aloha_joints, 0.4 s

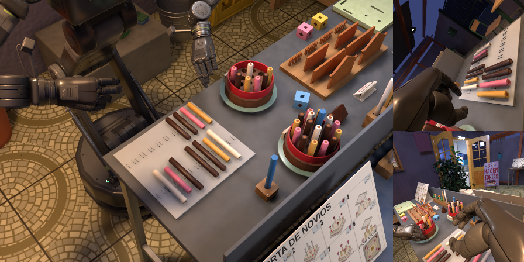R joints 24 64 -4 107 121 -63 5, 411 -247 1157, -15 78 -61, 88 39 28, 24, tips 15 27 124, 23 66 126, 7 66 125, -10 40 66, -21 39 60. L joints 49 58 -90 129 -15 -40 58, 392 103 908, 52 -11 -85, -53 73 -43, 12, tips 15 -28 124, 15 -66 126, 7 -43 74, -10 -40 66, -22 -39 60. Torso joints 354. Base. Camera 1104 -602 1932, -45 42 -79, 68 73 0
[0.861, 1.015, -1.568, 2.253, -0.268, -0.690, 1.021, 0.12, 0.015, -0.028, 0.124, 0.015, -0.066, 0.126, 0.007, -0.043, 0.074, -0.010, -0.040, 0.066, -0.022, -0.039, 0.060, 0.417, 1.114, -0.074, 1.861, 2.110, -1.098, 0.087, 0.25, 0.015, 0.027, 0.124, 0.023, 0.066, 0.126, 0.007, 0.066, 0.125, -0.010, 0.040, 0.066, -0.021, 0.039, 0.060, 0.354, 0.000, 0.000, 0.000]

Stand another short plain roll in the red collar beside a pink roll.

[0.940, 0.931, -1.752, 2.185, -0.411, -0.615, 0.737, 0.12, 0.015, -0.028, 0.124, 0.015, -0.065, 0.126, 0.007, -0.043, 0.074, -0.010, -0.040, 0.066, -0.021, -0.039, 0.060, 0.418, 1.114, -0.074, 1.861, 2.111, -1.098, 0.088, 0.25, 0.015, 0.027, 0.124, 0.023, 0.066, 0.126, 0.007, 0.065, 0.125, -0.010, 0.040, 0.066, -0.021, 0.039, 0.060, 0.354, 0.000, 0.000, 0.000]
